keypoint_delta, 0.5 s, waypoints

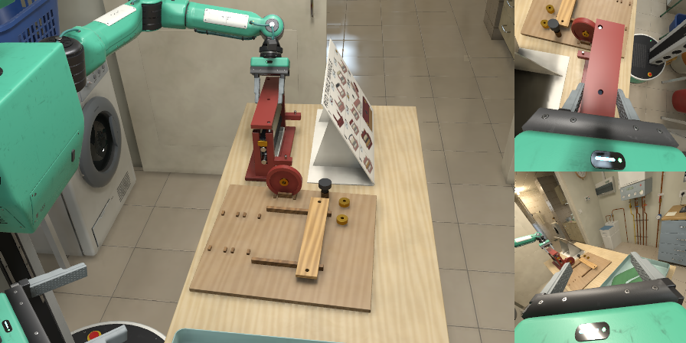R -243 538 460, 78 16 60, 59 11 -80, 110. L -19 790 1415, -10 81 -57, -99 0 16, 58. Base. Camera 984, -4 60 80, 100 7 0

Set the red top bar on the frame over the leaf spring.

R500500500499500500499500500 L499511500512500498488500502 B500500500
